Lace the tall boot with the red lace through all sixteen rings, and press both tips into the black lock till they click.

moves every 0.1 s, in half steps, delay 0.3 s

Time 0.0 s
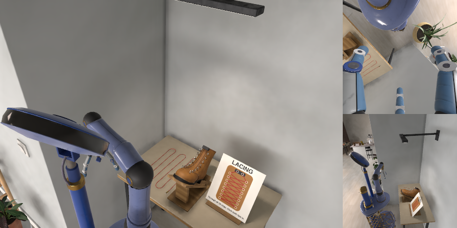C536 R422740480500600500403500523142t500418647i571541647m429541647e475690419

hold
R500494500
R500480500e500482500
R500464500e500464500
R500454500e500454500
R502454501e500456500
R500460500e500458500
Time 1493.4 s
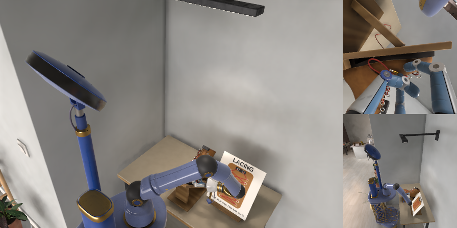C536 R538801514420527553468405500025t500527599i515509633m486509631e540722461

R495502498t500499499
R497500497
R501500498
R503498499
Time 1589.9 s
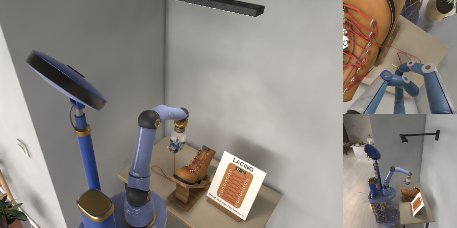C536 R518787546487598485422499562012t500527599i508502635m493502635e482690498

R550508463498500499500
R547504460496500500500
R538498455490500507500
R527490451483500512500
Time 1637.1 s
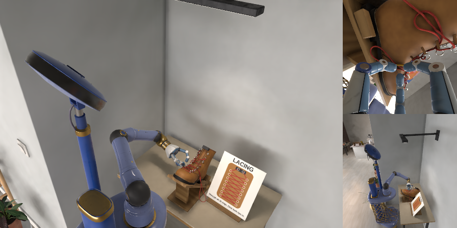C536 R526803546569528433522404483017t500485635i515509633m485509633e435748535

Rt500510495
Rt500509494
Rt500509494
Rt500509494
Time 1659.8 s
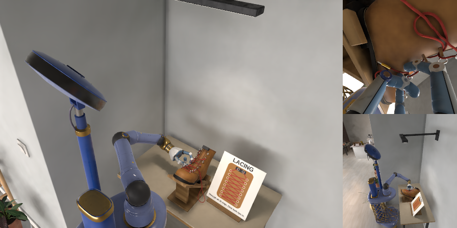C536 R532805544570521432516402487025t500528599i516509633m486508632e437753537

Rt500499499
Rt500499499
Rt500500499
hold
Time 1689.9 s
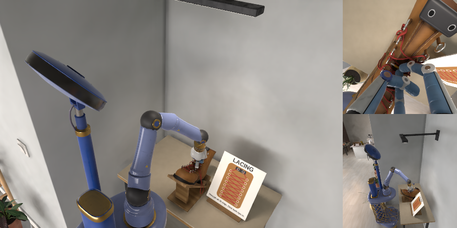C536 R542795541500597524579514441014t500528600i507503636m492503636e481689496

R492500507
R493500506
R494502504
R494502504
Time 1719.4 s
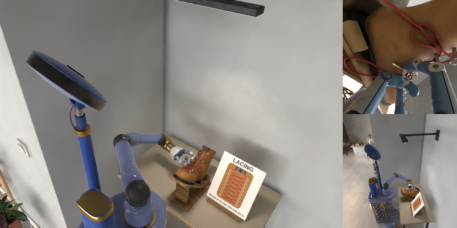C536 R533806547570520432515402487025t500527600i515509633m485509633e438758538

R502500496t500499499
R502500496
R503500497t500501500
R503500497t500501501
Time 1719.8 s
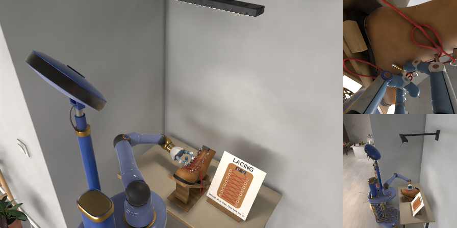C536 R534806547570520432516402487025t500527598i515509633m485509633e438758538

R500500500t500501502
Rt500500502
hold
Rt500499498
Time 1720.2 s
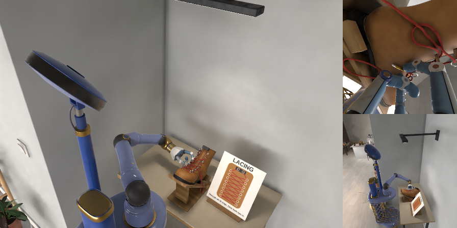C536 R534806546570520432515402487025t500527598i515508632m485509632e438758538

Rt500499498
hold
Rt500500499
R501498498500498500500
R501498498501494498500t500500501
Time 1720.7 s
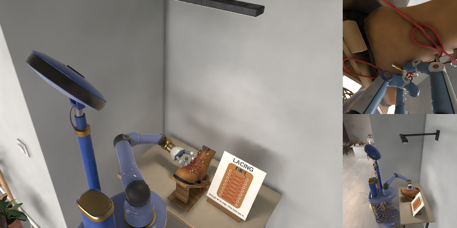C536 R534806546570520432515402487024t500526598i515509632m485509632e438758538

R502500496503492499500
R503500499503492499500t500501502
R503500499t500501502
R503500499500498500500t500501502
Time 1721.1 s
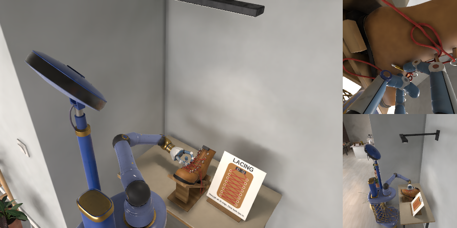C536 R534806546573520434515402487024t500527598i515509632m486509632e436757537

hold
Rt500499498
R500500500t500499499
Rt500499499
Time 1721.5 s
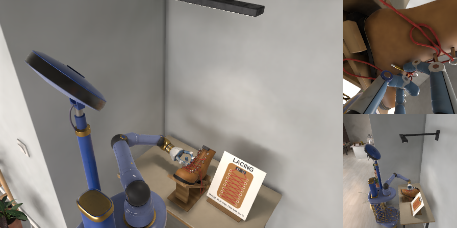C536 R534806547574520436515402487025t500528600i515509632m486508632e435757537

Rt500500499
hold
hold
Rt500500501
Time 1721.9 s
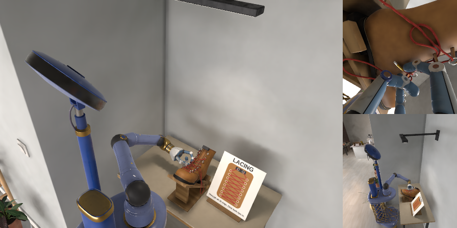C536 R534806547574520436515402487024t500527599i515509632m485509632e435757537

R501500498500502500500
R503500499500504500500t500501502
R503500499499506502500
R503500497499508502500t500500498
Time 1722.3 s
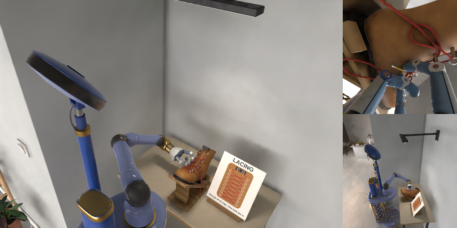C536 R534806547574520435515402487025t500527599i515509632m486509632e435757537

R502500496497508501500t500499499
hold
Rt500499499
Rt500500499
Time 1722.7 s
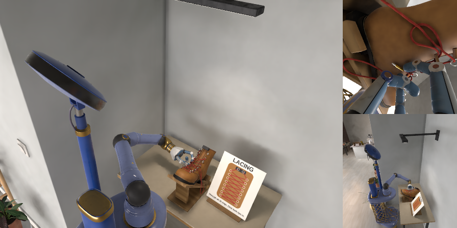C536 R534806546570520432515402487025t500527598i515509632m486509632e438758538

hold
Rt500501501
R503500499
R504502500t500501502
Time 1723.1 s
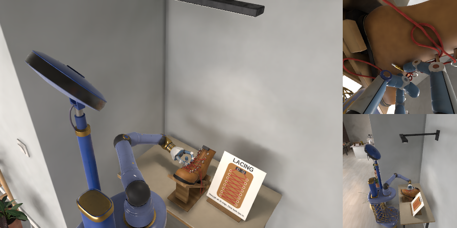C536 R534806546570520431515402488024t500527598i515508632m486509632e438758538

R504504502
Rt500499499i501500501
hold
hold
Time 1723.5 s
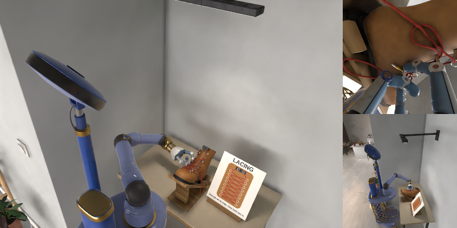C536 R534807547570520431515402488025t500528600i514509632m485509632e439758539

Ri497498501m503498501
hold
hold
Rt500501501i499499501m500499501
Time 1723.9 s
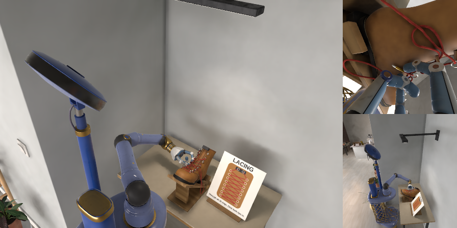C536 R534807547570520431515402488024t500527598i514509632m486509632e439758539

Ri501500501
Rt500501502i502500502m498500502
Ri503500502m497500502
hold
hold
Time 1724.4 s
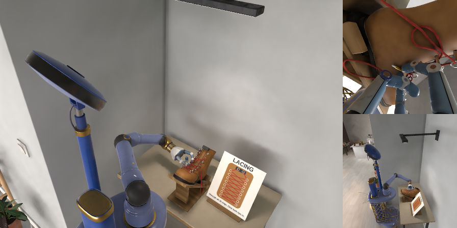C536 R534807547570520431515402488020t500528599i511507632m488507633e439758539

Rt500499499i497498501m503498501
hold
Rt500499499
Ri499499501
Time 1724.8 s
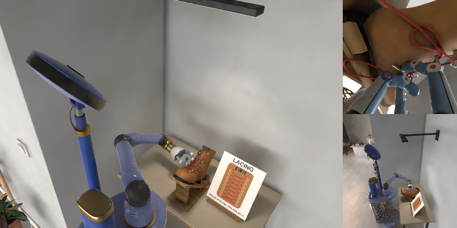C536 R534807547570520431515402488021t500528600i512507633m488507633e439758539

Ri501500501m499500501
Rt500501501i502500502m498501502
hold
hold
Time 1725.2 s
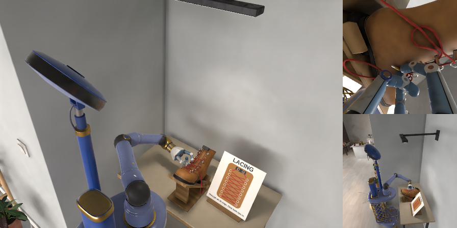C536 R534807547570520431515402488015t500527599i509505633m491505633e439758539

hold
hold
R503500499
hold
hold
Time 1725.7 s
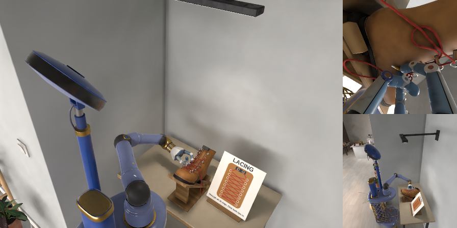C536 R534807547570520431515402488016t500528600i509505633m491505634e439758539

Rt500499499
Ri496498501m504498501
Rt500500501i496498499m504498499
Ri496498499
Ri497499499m503499499
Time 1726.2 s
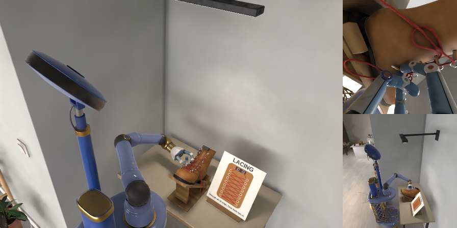C536 R534807547570520431515402488016t500527599i509505634m491505634e439758539

Rt500499498i498499499
Rt500499499i499499500m502500500
Rt500499499
Rt500500499
hold
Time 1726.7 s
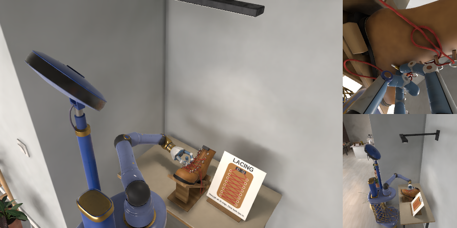C536 R534807547570520431515402488013t500527599i508504634m492504634e439758539

hold
R501500498t500500501m501501500
R500498500i499499500
R497496503t500501502
R495494506i499500500
R492492507t500500498
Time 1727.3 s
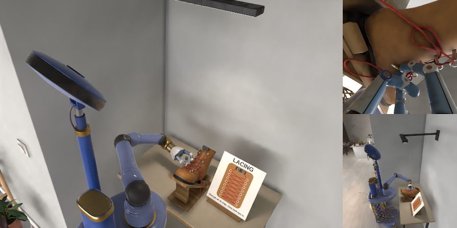C536 R534807547570520431515402488014t500527599i508504635m492504635e439758539

R493492506t500499499m501500501
R496494505
R499498502t500499499m502499501
Rt500500499
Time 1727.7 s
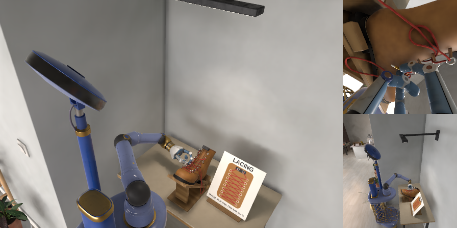C536 R532805549570520431515402488014t500527598i508504635m492504635e439758538

hold
Rt500501501i496499500m504498500
Ri494497496m507497495
Rt500501502
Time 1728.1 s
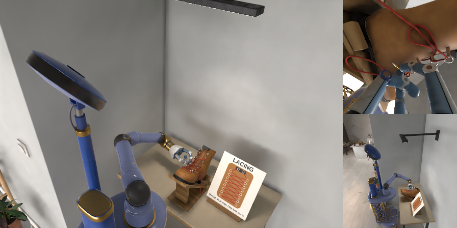C536 R532805549570520431515402488014t500527598i509504636m493504636e439758538

Ri494498495
Rt500499498m505500496
Rt500499499m505501497
hold
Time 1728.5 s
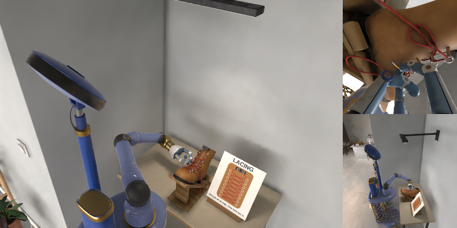C536 R532805549570520431515402488013t500528600i508502635m494501635e439758538

Rt500499499
hold
hold
hold
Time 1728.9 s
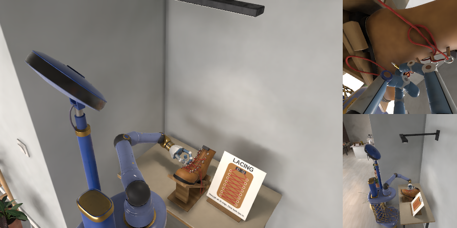C536 R532805549570520431515402488012t500527598i508502635m493502635e439758538

hold
R495490502511496509500
R490478502521494521500
R484464502532492532500
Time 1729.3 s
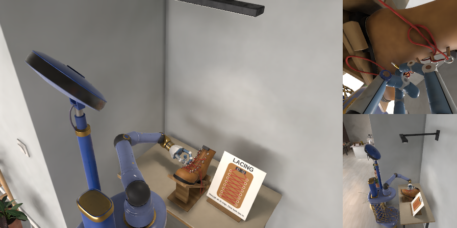C536 R532805549570520431515402488012t500526597i508502635m493502635e439758538

R480458504539488540500
R479454504544486544500
R479452504544488544500
R474444504543492546500
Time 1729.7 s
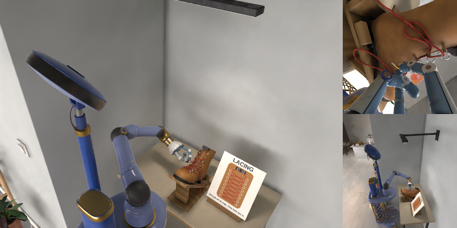C536 R529799550567548443537412469012t500526597i508502635m493502635e436736532

R469436506543494546500
R464428506542498547500
R463424505540500547500
R462420507535500540500
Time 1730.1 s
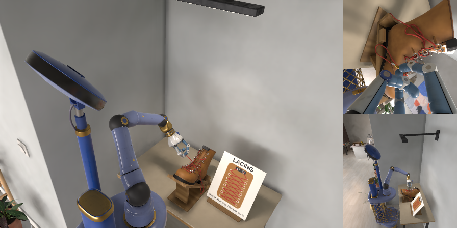C536 R523789552549582469564443449012t500526597i508502635m493502635e443706515

R461416509530498531500
R460412511523500521500
R462412511516500514500
R462412511514500508500
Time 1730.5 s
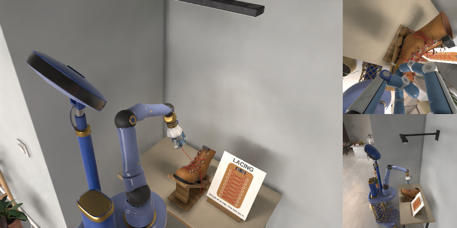C536 R514772554523597494577478439012t500526597i508502635m493502635e454688494

R462410511513500506500
R463410510513500506500
R462410511514498508500
R462412511514498508500
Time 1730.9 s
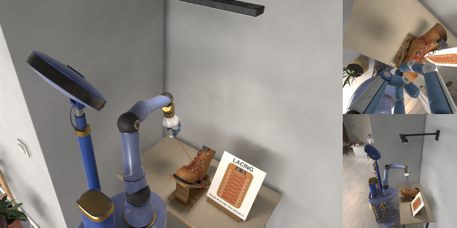C536 R505750557516598508578493438012t500526597i508502635m493502635e459682481

R462412511512500508500
R462412511513500506500
R464412512515500507500
R466408513516498507500
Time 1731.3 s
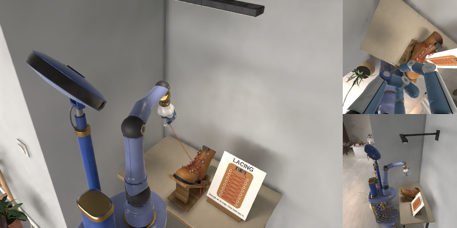C536 R498734559511598517579502438012t500526597i508502635m493502635e465680472

R467410514517498506500
R472410518523500502500
R477408518529500498500
R481406518534498498500
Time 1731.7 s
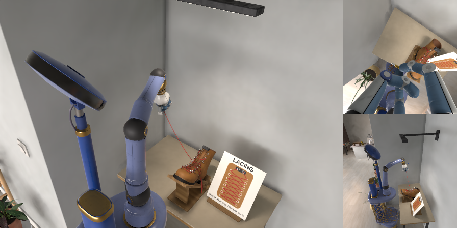C536 R490714562506596529579513440012t500526597i508502635m493502635e467680469

R480408520534498498500
R481408522534500498500
R481408522534500498500
R482408520534500498500e509500495
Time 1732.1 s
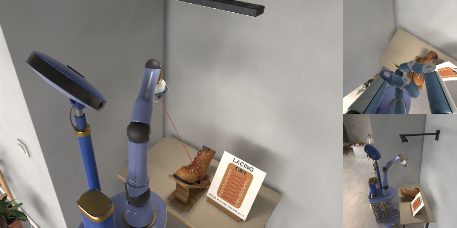C536 R485692567507585553580527446012t500526597i508503635m493502635e471680465

R482408520534498498500e504500500
R481408522534498498500e498500504
R481410522532500497500
R486428518527500499500
